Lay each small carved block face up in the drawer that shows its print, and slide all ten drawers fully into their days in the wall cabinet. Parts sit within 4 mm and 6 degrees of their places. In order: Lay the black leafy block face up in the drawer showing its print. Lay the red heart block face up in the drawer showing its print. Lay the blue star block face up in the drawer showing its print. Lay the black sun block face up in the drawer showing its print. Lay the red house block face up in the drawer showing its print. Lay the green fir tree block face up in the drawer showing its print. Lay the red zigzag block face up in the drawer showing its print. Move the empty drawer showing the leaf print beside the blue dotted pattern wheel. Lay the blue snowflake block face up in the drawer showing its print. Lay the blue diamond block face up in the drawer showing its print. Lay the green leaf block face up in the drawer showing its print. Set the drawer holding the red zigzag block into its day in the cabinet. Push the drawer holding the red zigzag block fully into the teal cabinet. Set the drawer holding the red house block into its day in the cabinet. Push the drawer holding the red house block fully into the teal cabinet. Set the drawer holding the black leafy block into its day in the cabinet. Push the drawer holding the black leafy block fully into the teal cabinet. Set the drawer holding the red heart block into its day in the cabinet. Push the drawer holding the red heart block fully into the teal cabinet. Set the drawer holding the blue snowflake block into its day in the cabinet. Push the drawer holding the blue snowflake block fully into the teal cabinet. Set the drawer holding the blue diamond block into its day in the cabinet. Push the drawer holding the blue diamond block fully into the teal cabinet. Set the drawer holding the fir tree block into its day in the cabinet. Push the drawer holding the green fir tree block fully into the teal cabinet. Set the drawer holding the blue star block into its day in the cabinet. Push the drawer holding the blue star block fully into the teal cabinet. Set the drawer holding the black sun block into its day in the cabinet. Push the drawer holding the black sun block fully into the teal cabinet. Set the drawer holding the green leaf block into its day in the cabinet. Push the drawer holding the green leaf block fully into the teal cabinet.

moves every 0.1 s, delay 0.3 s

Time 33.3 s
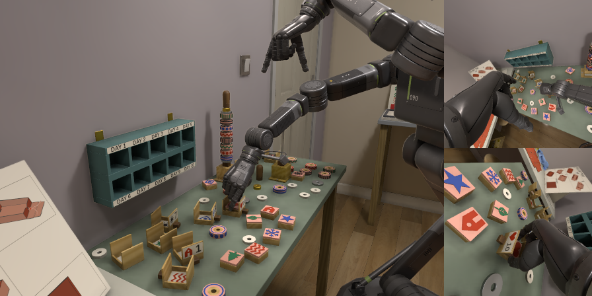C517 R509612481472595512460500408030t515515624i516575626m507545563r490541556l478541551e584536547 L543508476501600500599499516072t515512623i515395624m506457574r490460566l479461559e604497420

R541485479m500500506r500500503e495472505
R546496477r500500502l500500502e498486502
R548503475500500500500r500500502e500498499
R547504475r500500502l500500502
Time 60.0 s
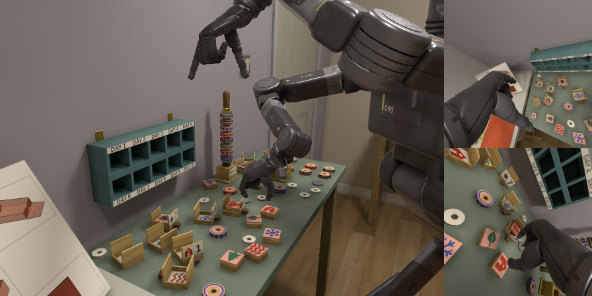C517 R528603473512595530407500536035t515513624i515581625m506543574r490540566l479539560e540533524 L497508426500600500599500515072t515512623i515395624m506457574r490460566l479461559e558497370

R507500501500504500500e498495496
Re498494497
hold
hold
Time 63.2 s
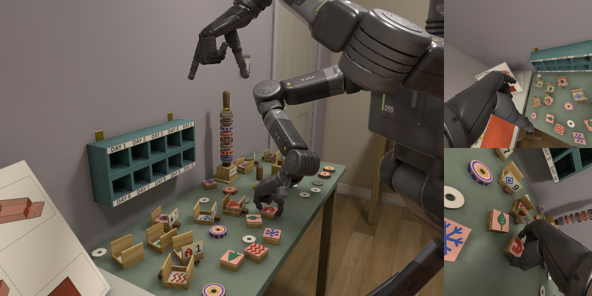C517 R536616474516595527414500552027t515517625i515575626m506543574r490540566l479539560e539535518 L497508426501600500599500515072t515512623i515395624m506457574r490460566l479461559e558497370

R501491499t501515498i502486498m500500497r500500497l501500497
R501478500m500500497r500500497e497486502
R496467495500498501500m500500497r500500497l500500498e493469497
R486463487500492501500m500500497r500500497l500500498e492462491
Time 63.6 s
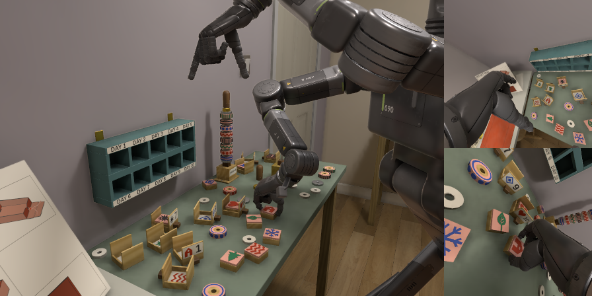C517 R536616474516595526414500552024t515520624i515573625m506543571r490540563l480539557e539534518 L497508426501600500599499515072t515512623i515395624m506457574r490460566l479461559e558497370

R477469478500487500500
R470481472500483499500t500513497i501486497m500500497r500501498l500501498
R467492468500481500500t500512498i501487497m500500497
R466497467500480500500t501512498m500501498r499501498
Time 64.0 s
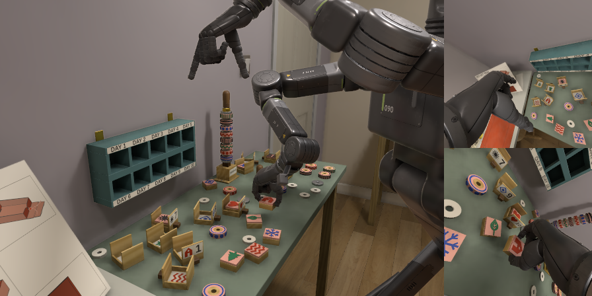C517 R532603471514595527411500546024t515520624i515574626m506543567r491539559l479539554e536522515 L497508426500600500599500515072t515512623i515395624m506457574r490460566l479461559e558497370

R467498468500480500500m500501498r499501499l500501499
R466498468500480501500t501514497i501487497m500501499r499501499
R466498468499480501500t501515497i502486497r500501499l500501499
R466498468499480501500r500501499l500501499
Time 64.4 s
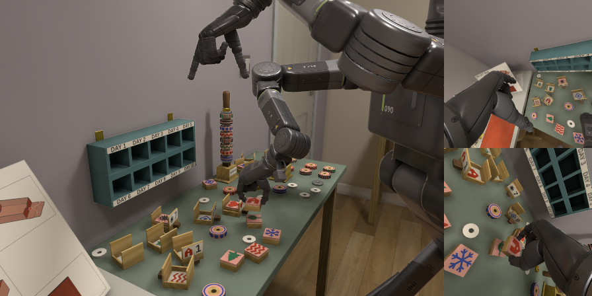C517 R518600459507595531402501521024t515519624i515573625m506544564r490540557l479540552e536519509 L497508426501600500599499515072t515512623i515395624m506457574r490460566l479461559e558497370

R466498469499480500500r500502499
R467499469499480500500
R466499469499480501500e501501483
R466499468499480501500
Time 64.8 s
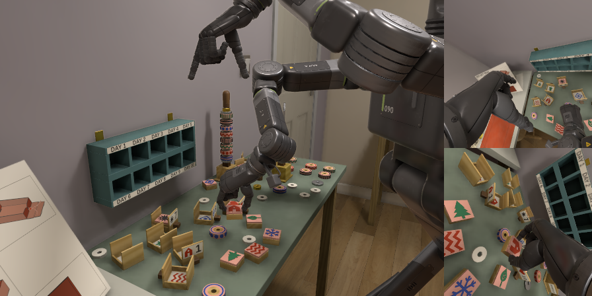C517 R503600446499595531400501494025t515519624i515573625m506545563r490542556l478541551e536518503 L497508426500600500599500515072t515512623i515395624m506457574r490460566l479461559e558497370

R466498469499480501500
R466499469499480500500
R471499473499483500500
R479499481499488501500
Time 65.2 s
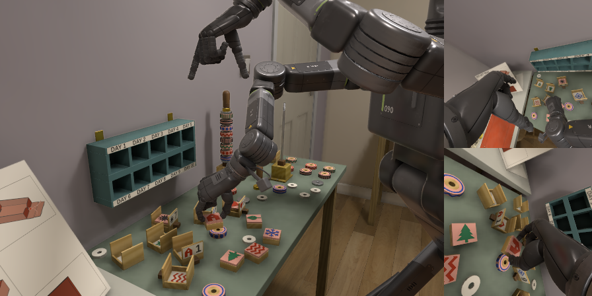C517 R489600434490595530406501467025t515519624i516573625m506545563r490543556l478542551e536519496 L497508426500600500599500515072t515512623i515395624m506457574r490460566l479461559e558497370

R489499490499493501500
R496499496
hold
hold
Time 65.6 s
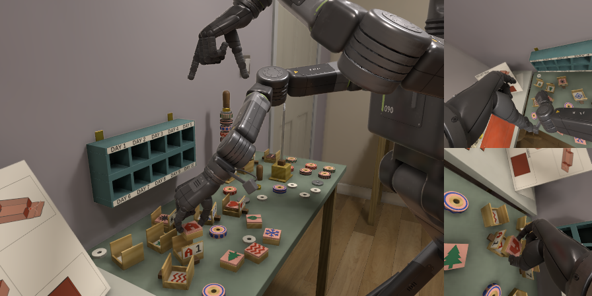C517 R478599424484595527415500448025t515519624i516573625m506545563r490543556l478542551e537523490 L497508426501600500599499515072t515512623i515395624m506457574r490460566l479461559e558497370

hold
hold
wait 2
R501499501
hold
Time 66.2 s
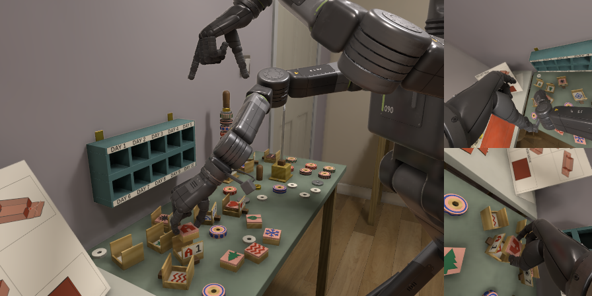C517 R477600423484595526415500447025t515519624i516573625m506545563r490543556l478542551e538523490 L497508426501600500599499515072t515512623i515395624m506457574r490460566l479461559e558497370

R501499501
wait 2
R501501501
R502504500501500501500
R502512500e503505494
R502520500
R501523500
R501522500
